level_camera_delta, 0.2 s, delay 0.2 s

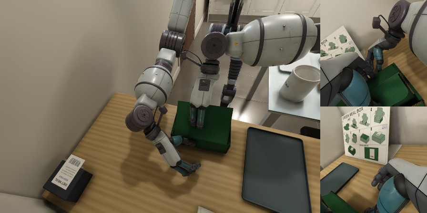R 50 605 218, 75 65 14, 6 14 -99, 60, tips 22 18 153, 30 98 155, 6 98 154. L 82 527 353, -1 100 -4, 28 4 96, 70, tips 22 -12 154, 30 -103 154, 5 -103 154. Base. Camera 1500, -10 79 60, 99 13 0

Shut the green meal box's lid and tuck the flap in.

R500500500500500500501t500500500 L503519511486500505486t502495500i500501500m501500501 B500500500
